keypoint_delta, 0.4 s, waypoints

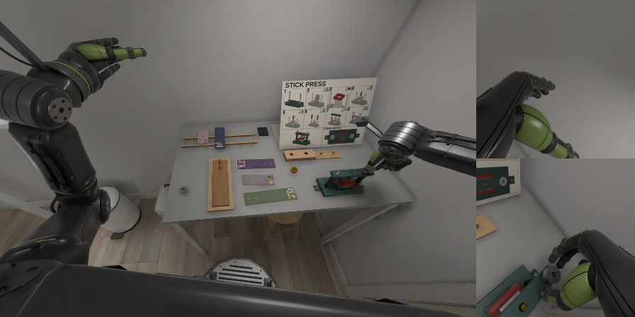R 467 452 326, 0 100 0, 91 0 42, 35, tips 16 22 124, 24 72 126, 6 72 125, -10 40 65, -22 40 58. L -252 120 419, 61 5 79, 79 -4 -61, 96, tips 15 12 123, 21 -106 124, 4 -106 125, -13 -107 122, -28 -104 102. Base. Camera 577, 0 77 63, 100 0 0

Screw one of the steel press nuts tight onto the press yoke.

R500501499535500476467500526t500500500i500500500m500500501r500500500l500499501 L500500500 B500500500
